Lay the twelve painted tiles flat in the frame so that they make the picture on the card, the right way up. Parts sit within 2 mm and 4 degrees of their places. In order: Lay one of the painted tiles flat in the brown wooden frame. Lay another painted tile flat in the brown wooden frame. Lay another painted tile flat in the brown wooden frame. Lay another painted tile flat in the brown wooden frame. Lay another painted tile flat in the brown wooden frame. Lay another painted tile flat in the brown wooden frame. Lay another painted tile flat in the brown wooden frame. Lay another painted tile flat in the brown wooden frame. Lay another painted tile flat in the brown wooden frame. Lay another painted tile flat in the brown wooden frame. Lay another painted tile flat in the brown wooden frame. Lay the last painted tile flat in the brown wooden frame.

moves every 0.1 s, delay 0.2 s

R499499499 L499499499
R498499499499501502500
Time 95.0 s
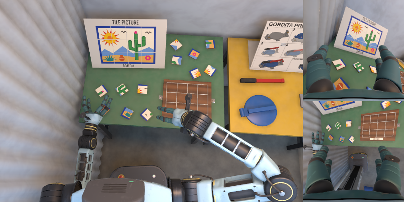C574 R526751307475590536596527498112t519434631i519566631m481566631r481434631e600708242 L435807340513507599592461491112t519566631i519434631m481434631r481566631e421801209

R492499499496505510500
R482497499491512524500
R471491502482522543500e510531501
R462479507471533562500e513546501 L500500499
R460463517456542580500e513560502
R468447532440548596500e510575503
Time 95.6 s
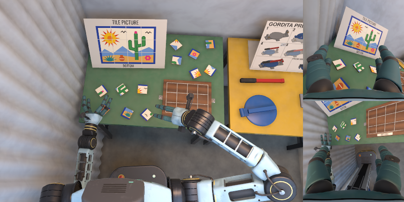C574 R520750308456584530584551480112t519434631i519566631m481566631r481434631e603715242 L434807340513507599592461491112t519566631i519434631m481434631r481566631e421801210

R488438553423551608500e505588503
R516443575407548617500e495598506
R543468595394541623500e483604508
R559512606385532627500e470604510
R556564606382522627500
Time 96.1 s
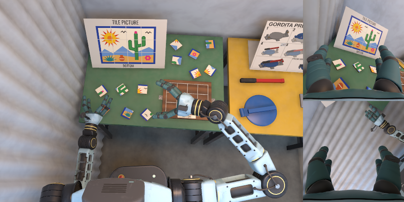C574 R512728324407507536467524409112t519434631i519566631m481566631r481434631e604747244 L435807340513507599592461491112t519566631i519434631m481434631r481566631e421801210

R534613592384514623500
R500645567389508614500
R464655537398504601500e441567508
R437644510409501585500e444553507
R426619490424499567500e451539506
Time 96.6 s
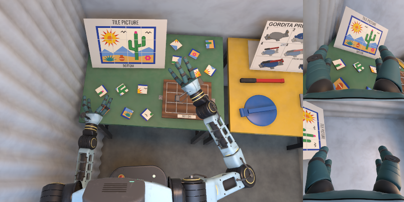C574 R529757363452482586542409504112t519434631i519566631m481566631r481434631e586780248 L435807340513508599592461491112t519566631i519434631m481434631r481566631e421801209

R431587481441498549500e461528505
R448556481460498531500e473517504
R469529487477499516500e485508503
Re494503503
hold
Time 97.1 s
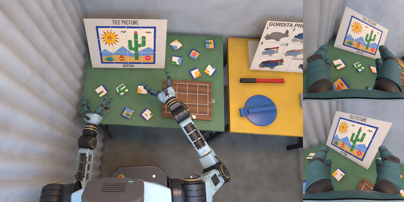C574 R505797360449523583584494553112t519434631i519566631m481566631r481434631e571792249 L434807340513507599592461491112t519566631i519434631m481434631r481566631e421801209

hold
hold
hold
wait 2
R500498498
hold
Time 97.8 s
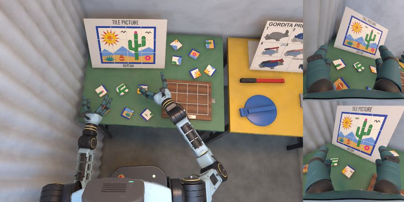C574 R503799359448526581584500554112t519434631i519566631m481566631r481434631e571792250 L435807340513507599592461491112t519566631i519434631m481434631r481566631e421801209

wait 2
B500500499
B504500492
B512500479
B520499463
B527498449
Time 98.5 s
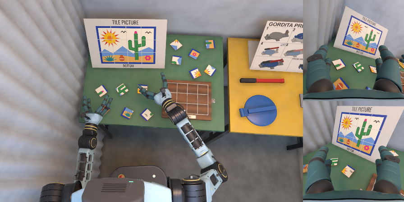C574 R505798359449526582585500553112t519434631i519566631m481566631r481434631e572792249 L436807341515507599592461489112t519566631i519434631m481434631r481566631e421801213

B533498438
B538498430
B539497426
B539497427
B536497431
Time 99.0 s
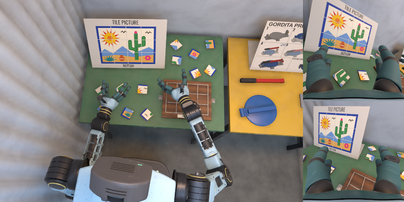C574 R532799367465526590593500536112t519434631i519566631m481566631r481434631e578792246 L461807362532507594588461473112t519566631i519434631m481434631r481566631e422801236

B532498439
B527498450
B520499464
B511500479
B505501490
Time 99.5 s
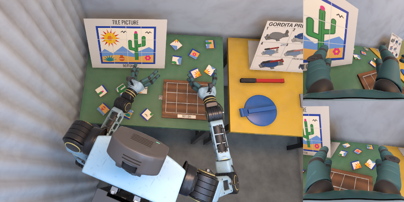C574 R571799368488526596599500512112t519434631i519566631m481566631r481434631e585792239 L501807381555507583579461452112t519566631i519434631m481434631r481566631e432801269

B506503487
B513506473
B521510456
B528513443
B533514434
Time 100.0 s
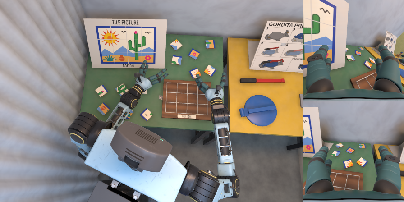C574 R580798365496526597600500504112t519434631i519566631m481566631r481434631e584792237 L511806383561507579575461446112t519566631i519434631m481434631r481566631e435801281

B536515429
B537515427
B536515428
B533514434
B528512443
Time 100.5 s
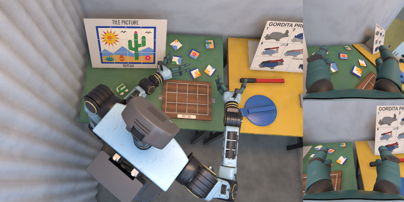C574 R605799360517526595598500482112t519434631i519566631m481566631r481434631e581792233 L542807393577507564561461431112t519566631i519434631m481434631r481566631e444801306

B522510456
B514507470
B506503486
hold
hold
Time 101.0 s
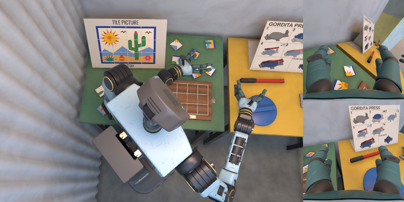C574 R626799350535526590593500464112t519434631i519566631m481566631r481434631e577792230 L570807395588508548547461420112t519566631i519434631m481434631r481566631e456801328

hold
hold
hold
hold
hold
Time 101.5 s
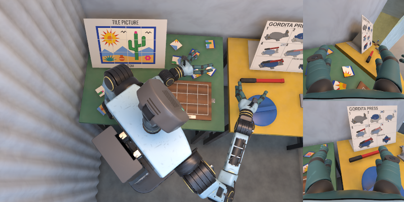C574 R626799350535526590593500464112t519434631i519566631m481566631r481434631e577792230 L570807394588507548547461420112t519566631i519434631m481434631r481566631e456801328

hold
R499501500 L499501500
R499508500e501508501 L499508500e501508500
R499516500e500516500 L499516500e501517500
R499522500e501523500 L499522500e501524500
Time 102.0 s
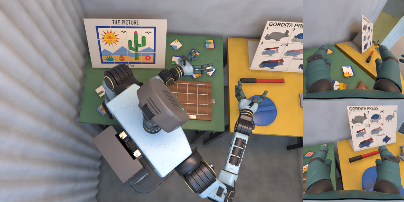C574 R626799350535526590593500464112t519434631i519566631m481566631r481434631e577792230 L570807394588507548546461420112t519566631i519434631m481434631r481566631e456801328

R499521499e501523500 L499521500e501524500
R499515500e500517500 L499515500e501517500
Le500509500
L499503499
hold
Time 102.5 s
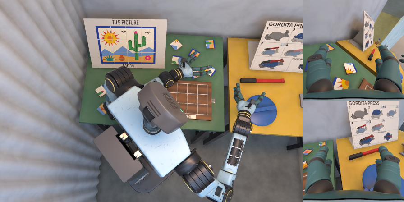C574 R626806350535526590593500464112t519434631i519566631m481566631r481434631e577800230 L570815394588507548546461420112t519566631i519434631m481434631r481566631e456809328

hold
hold
hold
Le498501506
Le495501509
Le494501512
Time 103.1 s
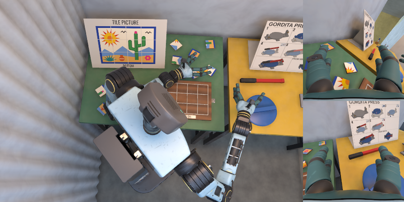C574 R625807350535526590593500464112t519434631i519566631m481566631r481434631e577800230 L570815394588507548547461420112t519566631i519434631m481434631r481566631e456809328

Le494500513
L499498500501500501500t500489500i500511500m500511500r500489500
L500495499504500503500t500488500i500512500m500512500r500488500
L504491499506498507500t500489500i500512500m500512500r500488500e506501500
L510487499504495514500t500489499i500511499m500511499r500489499
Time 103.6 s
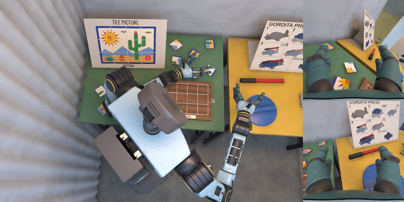C574 R625807350535526590593500464112t519434631i519566631m481566631r481434631e577800230 L570815394588508548547462420106t519561632i519438632m481438632r481562632e454809332

L517488500501491521500t500489500i500511500m500511500r500489500
L523494501496487527500t500489500i500511500m500511500r500489500e555504484
L528501502492485531500t500497500i500506500m500506500r500494500e566503496
L531508502488484532500t500497500e570501514
L530514503486485532500t500497500i500503500m500503500r500497500e568497531
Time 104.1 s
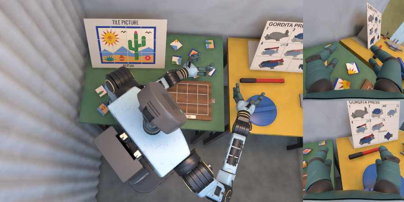C574 R625807350535526590593500464112t519434631i519566631m481566631r481434631e577800230 L576812395579526556561476425073t519544631i519455631m481455631r481545631e468810328

R499499500 L528520504485486530500t500493500i500508500m500508500r500492500e564492540
L523523504487489527500t500498500i500503500m500503500r500497500e554488542
L518525503490493522500t500501500i500501500m500501500r500499500e541488538
L511522502494497517500i500498500m500498500r500502500e527490530
L505516501i500498500m500498500r500502500e515494519
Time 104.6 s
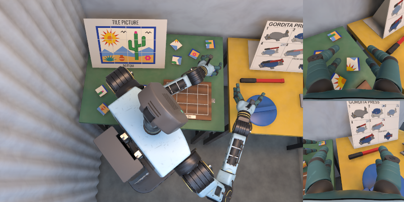C574 R626807350535526590593500464112t519434631i519566631m481566631r481434631e577800230 L587821396550563560580493440063t519539631i519461631m481461631r481539631e491808342

L501510501498500505500
hold
hold
hold
hold
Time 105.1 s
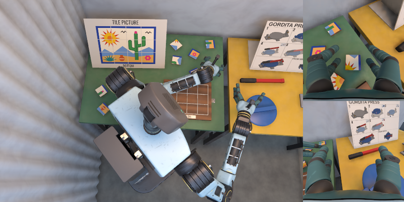C574 R626807350535526590593500464112t519434631i519566631m481566631r481434631e577800230 L589826396541571558581500442067t519542631i519459631m481459631r481541631e495806346

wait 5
L498499500
hold
hold
hold
L498507500
L498515500
L498522501
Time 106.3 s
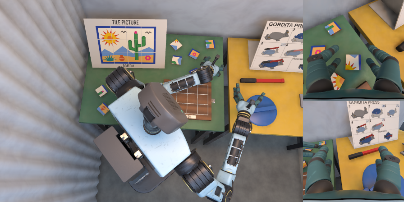C574 R626807350535526590593500464112t519434631i519566631m481566631r481434631e577800230 L589826396541571557581500442067t519542631i519459631m481459631r481541631e494806346

L498523501
L498523500
L498521500
L499517499
L499512500t500494500i500506500m500506500r500494500
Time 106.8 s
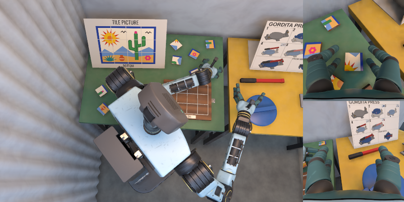C574 R626807350535526590593500464112t519434631i519566631m481566631r481434631e577800230 L589835397541571558581500442067t519542631i519459631m481459631r481541631e493807346

Lt500488500i500512500m500512500r500488500
L500503501t500488500
Lt500488500i500512500m500512500r500488500
Lt500495500i500510500m500512500r500488500
Lt500495500i500505500m500512500r500492500
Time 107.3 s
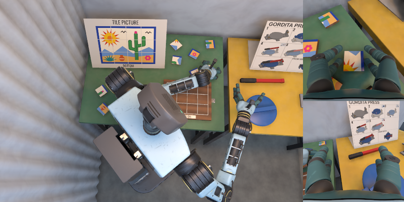C574 R625806350535526590593500464112t519434631i519566631m481566631r481434631e577800230 L589837397541570558581500442046t519531631i519468631m481465631r481535631e492807345

Lt500499500i500501500m500501500r500499500
Lt500496499i500504499m500507499r500493499
Lt500496499i500506498m500508498r500491498
Lt500496499
hold
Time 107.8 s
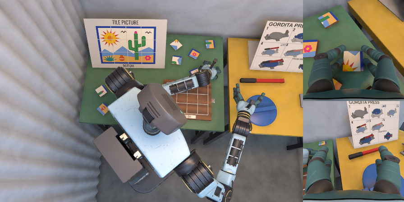C574 R626807350535526590593500464112t519434631i519566631m481566631r481434631e577800230 L589837397541571558581500442031t519524631i519477631m481466631r481532631e493807346

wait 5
L498500501500501500500
L496496500500503500500
L490490496500510500500e483504507
L484484490500518500500e470507511
L476480484500528500500e456508518
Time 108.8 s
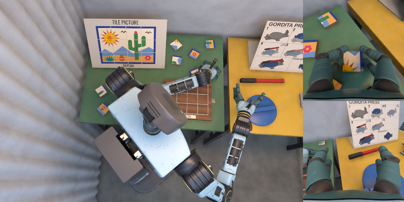C574 R626807350535526590593500464112t519434631i519566631m481566631r481434631e577800230 L589837397542571557580500440025t519522630i519480629m481466631r481532631e491808346

L471481479500536500500e447506524
L468483477500541500500e442501531
L467485476500544500500e441495537
L466487475500545500500e443488542
L465489474500545500500e447482545
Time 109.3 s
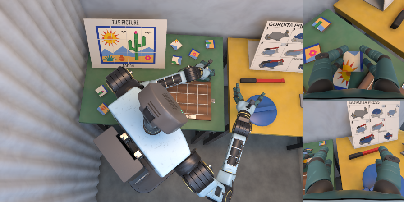C574 R626807350535526590593500464112t519434631i519566631m481566631r481434631e577800230 L580831390561571536551500414025t519521630i519481629m481466631r481532631e472810355

L465490474500545500500
L465491474499545500500
L465492474499545500500t500496499i500504499m500507499r500493499
L464493475499545500500t500501501i500497502m500503501r500497501
L464494475499545500500m500503501
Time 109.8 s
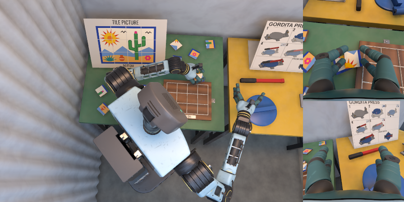C574 R625807350535526590593500464112t519434631i519566631m481566631r481434631e577800230 L567827379570571496494501400025t519521630i519481629m481473630r481525630e453801371

L464495475499545500500t500501501i500499501m500501501r500500501
L465496475499545500500t500501501i500498501m500502501
L464497475499545500500t500501500m500501500
L464498475499545500500
L464498475499545500500
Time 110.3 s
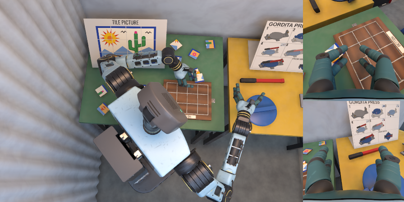C574 R625807350535526590593500464112t519434631i519566631m481566631r481434631e577800230 L553826368556572458439501420026t519521631i519479631m481477631r481522631e447792382

L464501475499545500500i500499500
L464502475499545501500
L466505477499543501500
L469507479499539501500
L474511483499532501500
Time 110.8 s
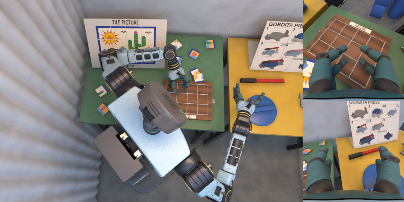C574 R625807350535526590593500464112t519434631i519566631m481566631r481434631e577800230 L541826359527571435408501462029t519523631i519478631m481477631r481522631e450790385

L480512487500525500500
L487511491500516500500
L492508495500510500500
L496505497
hold
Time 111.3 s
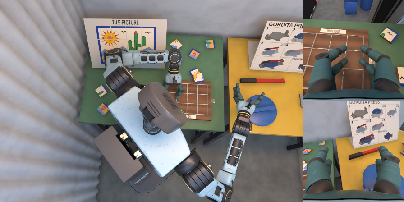C574 R626807350535526590593500464112t519434631i519566631m481566631r481434631e577800230 L530830353498571429400500504029t519523631i519477631m481477631r481522631e455791386

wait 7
L500500499
hold
hold
hold
L500496500500499500500t500506500i500494500m500494500r500506500
L501492501500497500500t500518500i500482500m500482500r500518500
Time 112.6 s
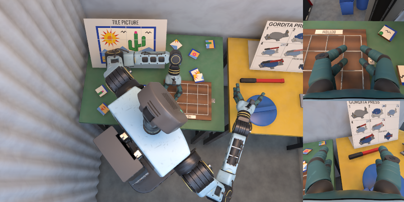C574 R626807350535526590593500464112t519434631i519566631m481566631r481434631e577800230 L530831352495571429400500507029t519523631i519477631m481477631r481522631e456791386

L507486504500490500500t500518500i500482500m500482500r500519500
L513481508500482500500
L521480513500472500500m500493500
L526481518500465500500r500503500
L529485521500460500500e483498495
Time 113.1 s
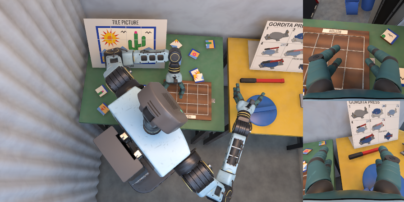C574 R626807350535526590593500464112t519434631i519566631m481566631r481434631e577800230 L534826354506571430400500491065t519541631i519460631m481460631r481541631e454790387

L531487522500458499500e483500492
L532491522500456499500
L532493522501456499500
L533495522501456499500
L533497522500456499500
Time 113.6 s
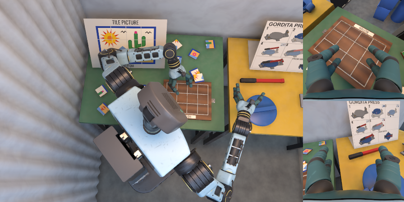C574 R625807350535526590593500464112t519434631i519566631m481566631r481434631e577800230 L547822363542572444420499440066t519541631i519459631m481459631r481542631e448790384

L533499523500456499500
L532501523500455499500
L531503523501455500500
L531505522501456499500
L530508521501458499500
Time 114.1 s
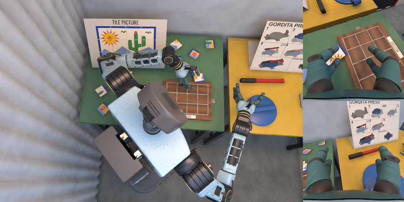C574 R625807350535526590593500464112t519434631i519566631m481566631r481434631e577800230 L560822373565572476467499406066t519541631i519459631m481459631r481542631e449795379

L528511519501462499500
L522515515501468500500
L517516511501476500500
L510515507501484500500
L504511503
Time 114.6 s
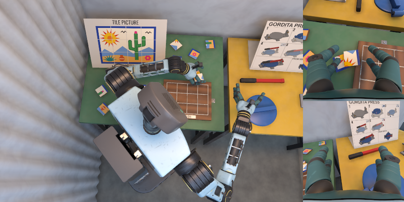C574 R626807350535526590593500464112t519434631i519566631m481566631r481434631e577800230 L570827382569572509514499401066t519541631i519459631m481459631r481542631e458804368

L501507501
hold
hold
hold
hold
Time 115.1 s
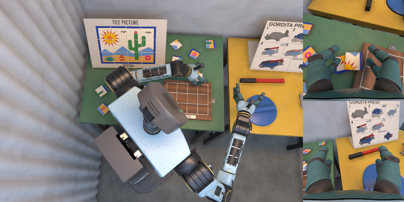C574 R626807350535526590593500464112t519434631i519566631m481566631r481434631e577800230 L572830383568572515521500402066t519541631i519459631m481459631r481542631e460806365

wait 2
L500507500500501500500
L500514500500503500500
L500517500
L500514499t500494500i500506500m500506500r500494500
L500509499t500488500i500512500m500512500r500488500
L501504499t500488500r500488500
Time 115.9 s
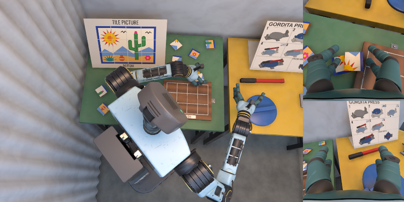C574 R626807350535526590593500464112t519434631i519566631m481566631r481434631e577800230 L572834383568572513519500402066t519541631i519459631m481459631r481542631e459805365

Lt500488500i500512500m500512500r500488500
Lt500496500r500496500
Lt500499499i500504499m500504499r500494499
Lt500500499i500503498m500506498r500492499
Lt500499499
